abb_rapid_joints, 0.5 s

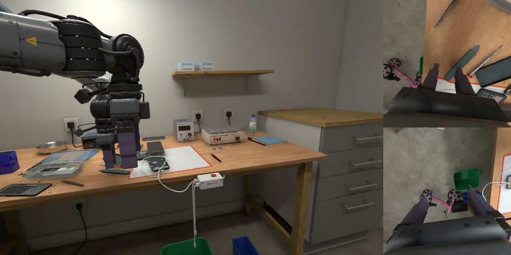R joints 25 -14 -26 64 -11 -93 41, 509 40 185, 0 0 -100, 0 100 0, 94. L joints 30 47 -64 79 -58 -31 105, 389 330 60, 0 0 -100, -2 100 0, 40. Torso joints 689. Base. Camera 561 -358 317, 21 96 -20, 97 -22 -4
T_ROB_R: MoveAbsJ [24.8,-13.9,-26.4,64.4,-11.0,-92.6,40.6], vmax, fine, tool0;
T_ROB_R: g_MoveTo 94.0;
T_ROB_L: MoveAbsJ [30.0,46.9,-64.1,79.2,-58.1,-31.0,105.2], vmax, fine, tool0;
T_ROB_L: g_MoveTo 40.0;
Set_torso [688.9];
Set_base [0.0,0.0,0.0];

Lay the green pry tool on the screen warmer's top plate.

T_ROB_L: MoveAbsJ [32.2,50.6,-68.2,79.2,-56.0,-26.8,82.8], vmax, fine, tool0;
